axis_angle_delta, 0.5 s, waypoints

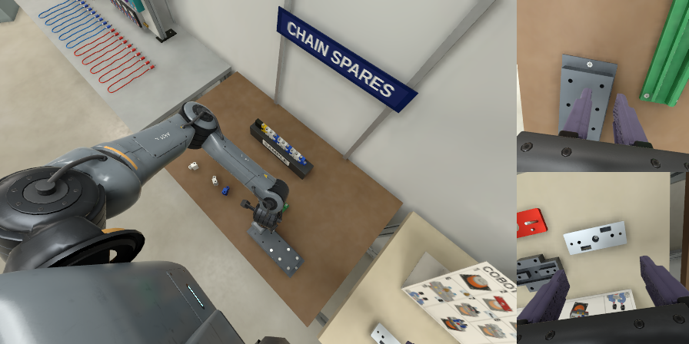R 340 -486 187, 0 0 -100, 0 100 0, 94. L 293 104 74, 0 0 -100, 100 3 0, 30. Base. Head 47 69. Camera 198 41 920, 25 27 -93, 73 -68 0

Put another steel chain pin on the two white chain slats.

right position: 0.0 0.0 0.0; rotation: 1.00 -0.06 0.02 0.1
left position: -5.0 -8.8 -0.4; rotation: -0.05 0.01 -1.00 0.5
base: 0.0 0.0 0.0
